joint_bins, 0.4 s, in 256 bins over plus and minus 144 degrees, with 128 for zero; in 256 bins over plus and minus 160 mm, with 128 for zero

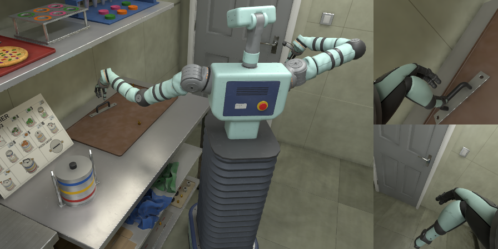R joints 103 103 -105 123 -133 63 -98, 458 -383 1169, 22 27 -94, 77 -63 0, 81, tips 13 -10 103, 18 89 104, 3 90 105. L joints 25 46 35 52 38 -73 24, 436 722 959, 1 0 -100, -70 -72 -1, 28, tips 13 -19 105, 20 -60 105, 5 -60 105. Torso joints 359. Base. Camera -1177 403 1884, 81 -10 -57, -9 -99 4

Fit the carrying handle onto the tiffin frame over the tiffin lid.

128 128 128 128 128 128 128 255 128 128 128 128 128 128 128 128 128 128 128 127 125 127 132 126 88 128 128 128 128 128 128 128 128 128 128 128 128 128
